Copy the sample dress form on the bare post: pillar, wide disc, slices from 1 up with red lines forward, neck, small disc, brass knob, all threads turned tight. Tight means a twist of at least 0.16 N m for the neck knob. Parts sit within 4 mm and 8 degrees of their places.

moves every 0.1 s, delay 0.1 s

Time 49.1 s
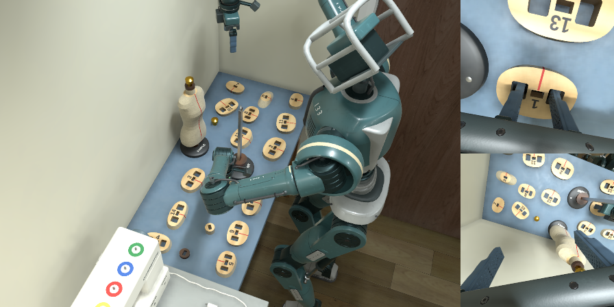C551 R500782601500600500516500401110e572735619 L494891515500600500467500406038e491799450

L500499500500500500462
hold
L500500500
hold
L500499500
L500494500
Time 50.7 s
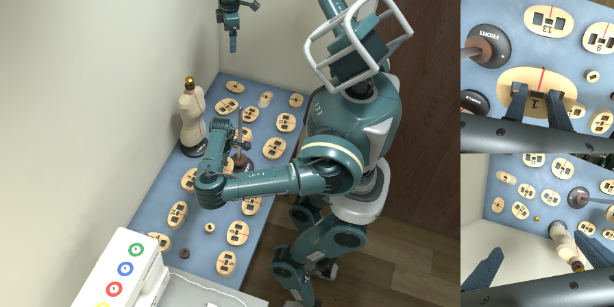C551 R500782601500600500516500401110e572735619 L492852515500600500467500406029e487779442

L502445508
L503445510500501500500
L504446511
L505446513499501500500
L508447515499501500500
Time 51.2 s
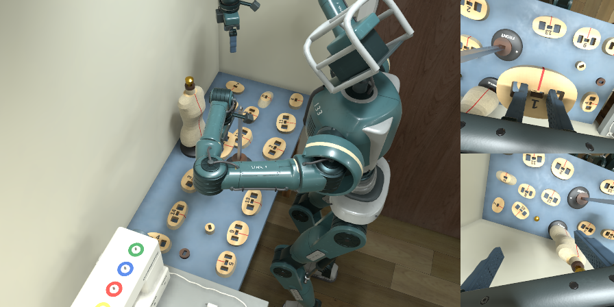C551 R500782601500600500516500401110e572735619 L493824519500600500467500406029e486765444

L510449519500501500500
L513453523500501500500
L517464529500501500500e506478530
L520477534e508481536
L520493535
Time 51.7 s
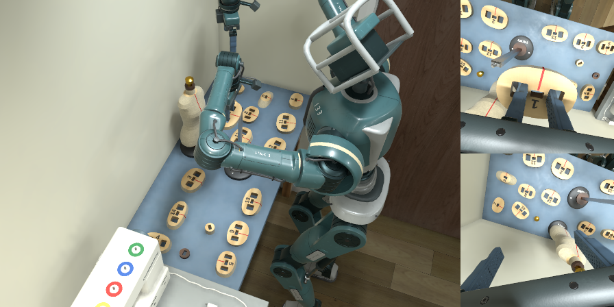C551 R500782601500600500516500401110e572735619 L499799530500600499465499406029e488752456

L518505532
L514513526
L510514519
L506513510
L502512503
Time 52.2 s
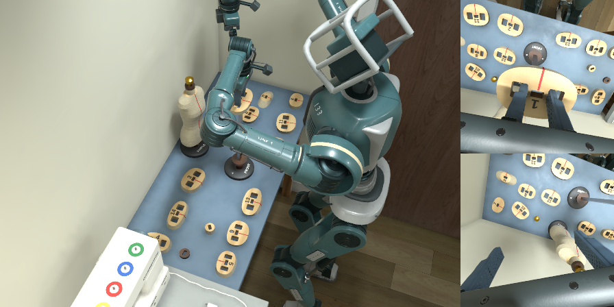C551 R500782601500600500516500401110e572735619 L508800545500600499465499406029e492751472

L501508500
L500504500
hold
hold
L500501500500500500508
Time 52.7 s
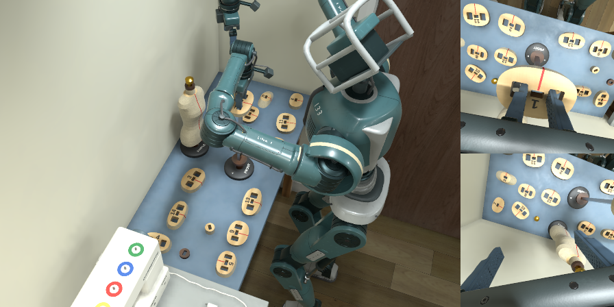C551 R500782601500600500517500401110e572735619 L508804546500600500465499406029e491753473

L500503500
L500507500
L500511500
L500513500
L500514500501500500500
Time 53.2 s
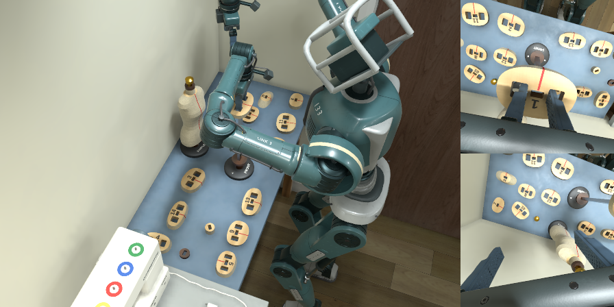C551 R500782601500600500516500401110e572735619 L508807546500600499465499406029e491754473

L500515500502500504500
L499517500504500510500
L498519501507500520500
L497519501510500527500
L497519501512500532508
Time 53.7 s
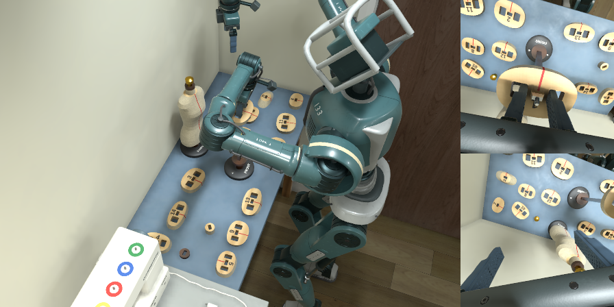C551 R500782601500600500516500401110e572735619 L508815546485599505465500406030e491755473

L497519501512500531500
L498520501511500528500
L498522501509500523500
L499531500504500511500
L500543500500500500500
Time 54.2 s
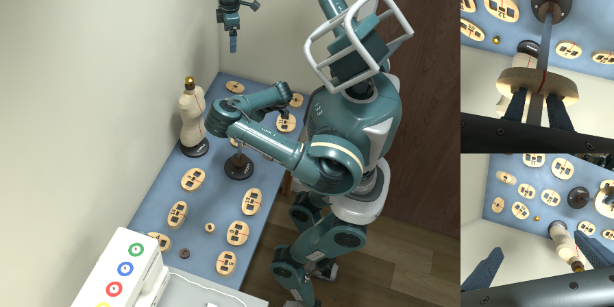C551 R500782601500600500516500401110e572735619 L507825546439576523464500407030e495753482

L500553500498500495500
L501552500
L501549500
L501548500
L501547500
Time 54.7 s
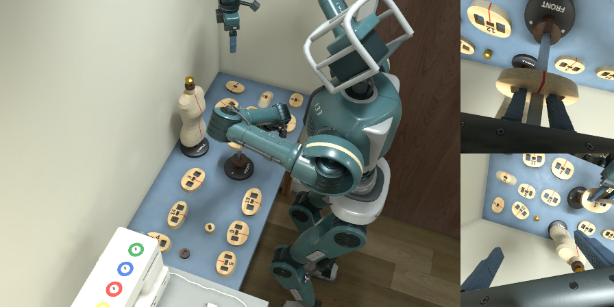C551 R500782601500600500516500401110e572735619 L507849546439576523464500407029e495768488

L501545500
L501539500
L501533500
L501524500
L501516500
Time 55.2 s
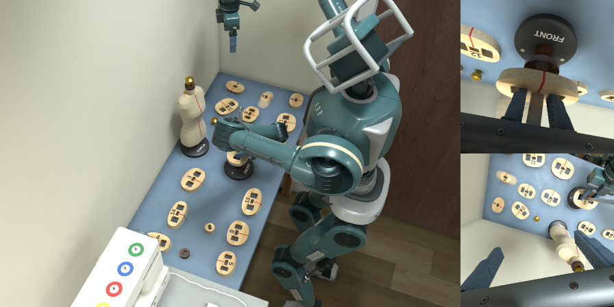C551 R500782601500600500516500401110e572735619 L507871546440576523464500407029e498783492

L501508500
L501503500
hold
hold
L500500500
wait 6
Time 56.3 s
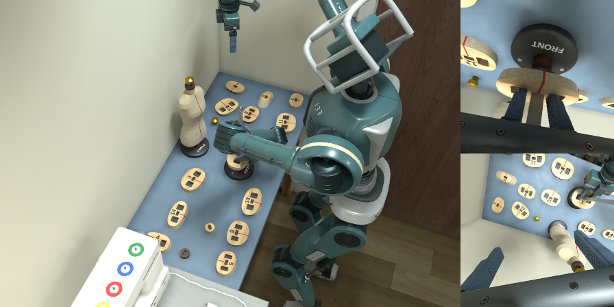C551 R500782601500600500516500401110e572735619 L507875546440577523464500407029e499786492

hold
L500500500500500500510
L500500500500500500508
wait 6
R500501499500500500460 L501499500
R502505496500500500460 L504496498
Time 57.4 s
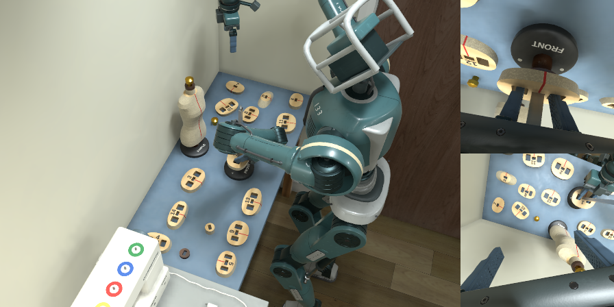C551 R500782601500600500516500401110e572735619 L507875546440577523464500407037e499786492

R505512492500500500460 L510489496
R509524488500500500460 L518478492500500499500
R514536485500500500460 L523469488499500497500
R518544483500500500460e507512510 L518462480497500493500
R520548482500501500467e507511509 L509459471495500489500
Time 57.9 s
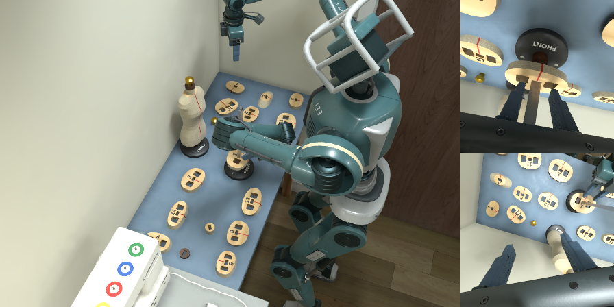C551 R504794595500600500516500401066e574738621 L515865542442579522464500407037e498781492

R521549481500504500500e505512508 L498460464495500487500
R521549481499507500500e502514507 L490463460494500486500
R522549482499510500500e501513506 L483466458494500485500
R523549482500512500500 L479468458493500484500
R524549482500513500500e496521506 L477470458493500483500
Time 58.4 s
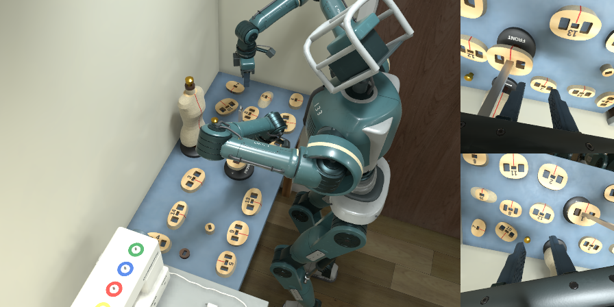C551 R515820586500600500505500400037e575744625 L511845522464592514464500407037e488762468

R524548483500514500500e496525507 L476471458494500483500
R525548484500514500500e495527506 L475472458494500484500
R525548484500515500500e494531505 L474474458494500485500
R526548485500515501500e495532504 L475476461495499487500
R526548485499515501500e497537503 L477479466496499489500
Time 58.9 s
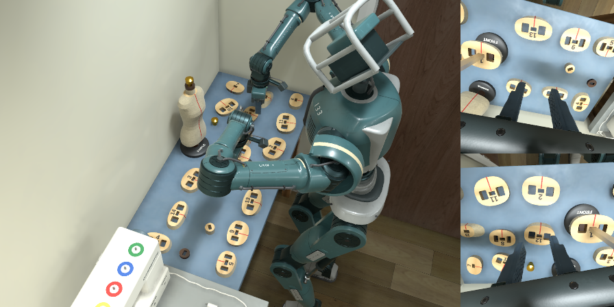C551 R528845577500600500479500402037e572757628 L499831501491600504464500407037e491751432

R526547485499514500500e497538502 L484485476497500493500
R526546486500513500500 L490491485498500496500
R525544488500511500500e499536499 L495496494
R523539490500509500500e503536499
R516528493500507500500e504527499
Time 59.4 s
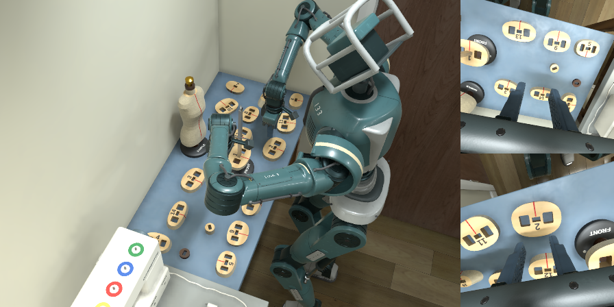C551 R541869570501600500457500410037e570776628 L493825492500600501464501407037e496751419

R510517496e502515499
R504507498
hold
hold
R500501500500501500500
R499507500
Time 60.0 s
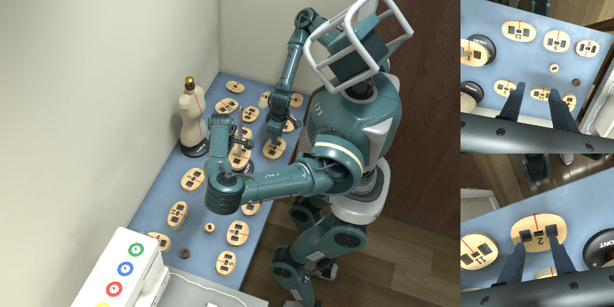C551 R544876568500600500453500412037e571784627 L493825492500600500464500407037e495751419

R498515500500501501500
R498522500
R499524500
R499523500
R500520500 L500500499
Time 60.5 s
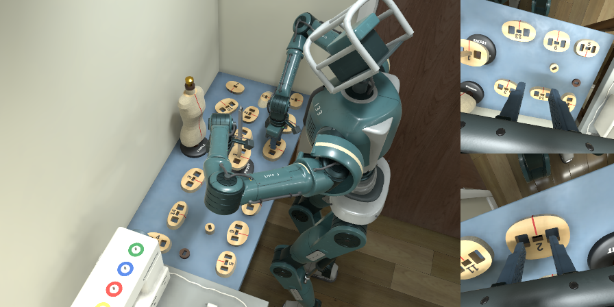C551 R544884568500600500452500412037e570789626 L493825492500600500464500407037e495751419

R500514500e497506497
R500508500e497502498
R499504500
hold
hold
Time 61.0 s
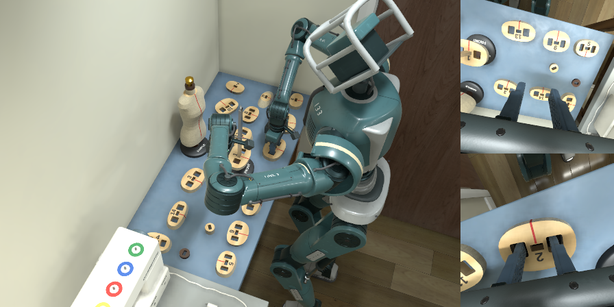C551 R543890568500600500452500412037e569792624 L493825492500600500464500407037e496751419

R500500500499501500462
hold
R500500500500500500500
hold
R500499500
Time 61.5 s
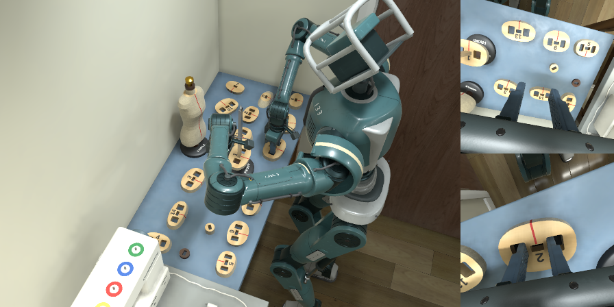C551 R543891568500600499451499413029e569792624 L493825492500600500464500407037e496751419

R500493500
R500485500
R498473500
R496461498
R494451495e500472506
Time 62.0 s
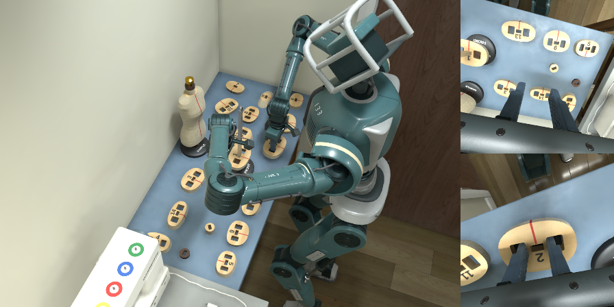C551 R543885568499600499452499412029e570789626 L493825492500600500464500407037e496751419

R493447492500499500500e497469504
R492446490500498500500
R492447489500497499500
R492447487500497499500
R492447486500496500500
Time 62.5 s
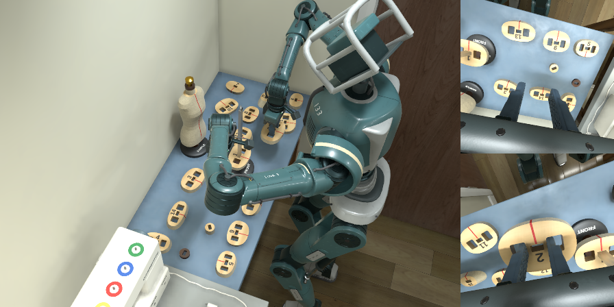C551 R540857564499600499454499411029e570775628 L493825492500600500464500407037e496751419

R491446486500496500500e492469495
R491447487500496500500e491468491
R491447487500496500500e492469490
R491447487500496499500e494472491
R490446487500497499500e494472490
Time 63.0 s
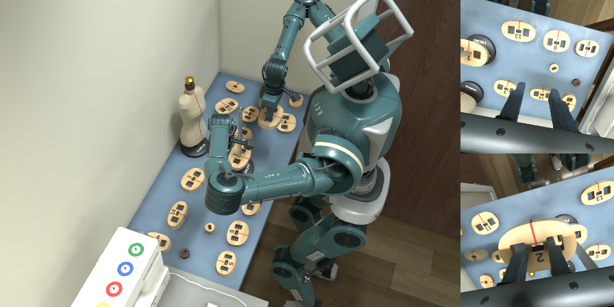C551 R536829557499600499461499408029e566759625 L493825492500600500464500407037e495751419

R488447489500498500500e495473489
R484448490e495474488
R480452492e494478487
R473465493e489485485
R467480493e483492484
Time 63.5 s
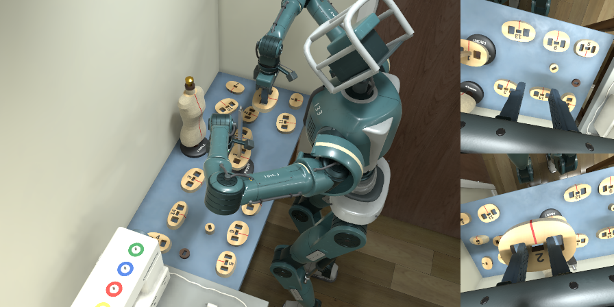C551 R529802551499600499464499407029e563746619 L493825492500600500464500407037e496751419

R464495491e479497482
R465504490
R471509490
R478509491
R488511494
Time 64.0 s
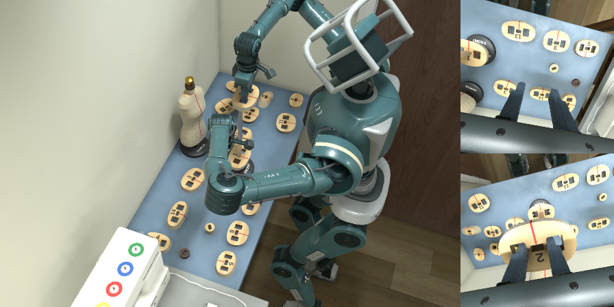C551 R512798547500600499464499407029e553744610 L493825492500600500464500407037e496751419

R496512498
R500509500
hold
hold
hold
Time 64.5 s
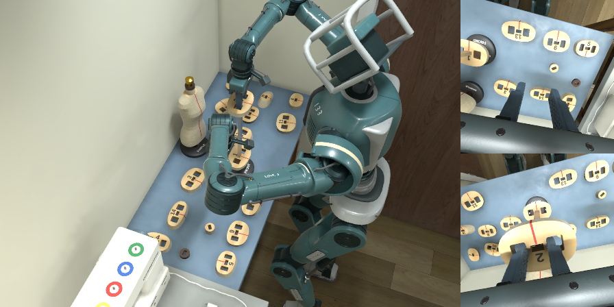C551 R509803545499600499464499407029e550747608 L493825492500600500464500407037e496751419

R500500500
R499502500
R499504500
R500505500
R500505500
R500505500
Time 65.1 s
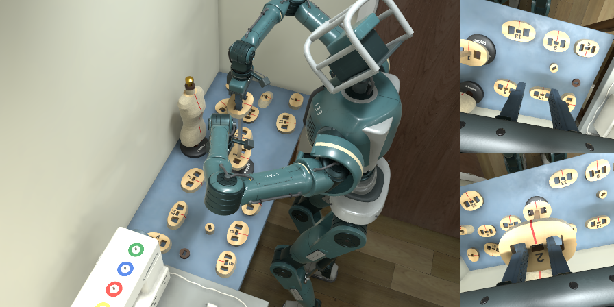C551 R509804545499600499464499407029e550747608 L493825492500600500464500407037e496751419

R500505500
R500505500
R500505500
R501505500
R501505500
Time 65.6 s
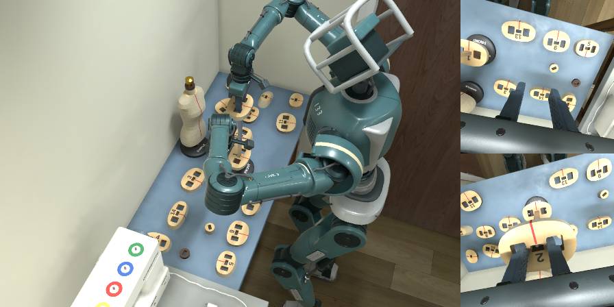C551 R508807545499600499464499407029e550749609 L493825492500600500464500407037e496751419

R500505500
R500504500
R500503500
R500501500
hold
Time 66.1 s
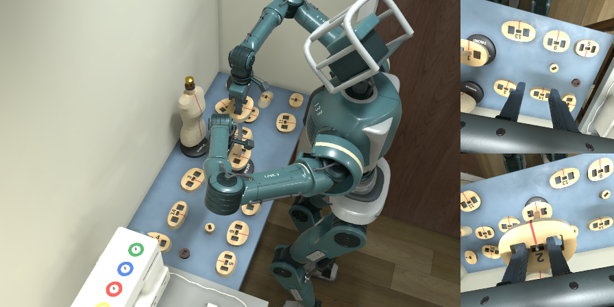C551 R509809545499600499464499407029e549750609 L493825492500600500464500407037e496751419

hold
R500505500500500501508
R500511500501500504500
R499516501505500513500
R498516501509500523500e503490499
R497517502512500529508
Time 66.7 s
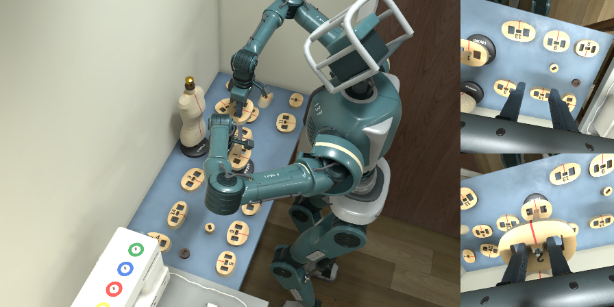C551 R509813545492600502464499407029e550750609 L493825492500600500464500407037e496751419

R497519502512500531500
R498519502512500532500
R498519501510500529500
R499527500506500517500
R499536500e484524488
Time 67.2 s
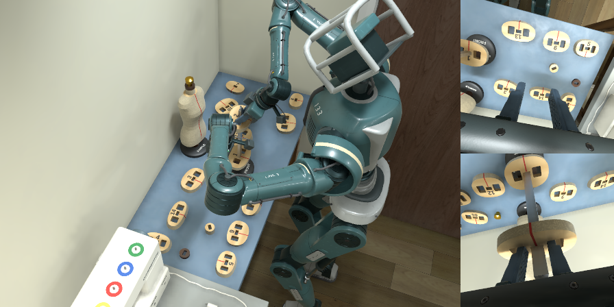C551 R508823546442579522464499407030e544749602 L493825492500600500464500407037e496751419

R500545500500500498500e487527491
R500549500e489533494
R500550500e490535494
R500549500e492536494
R500546500e494533493 Le500499500
